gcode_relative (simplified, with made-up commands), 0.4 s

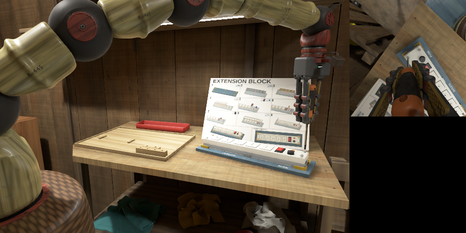R 760 -375 965, 0 0 -100, -86 52 0, 27. Base. Camera -48 -530 1130, 74 64 -21, 65 -76 -2

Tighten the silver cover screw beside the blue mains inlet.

G91 G1 X-3.1 Y0.9 Z0.0 A0.3 B0.1 C31.7 S0.0
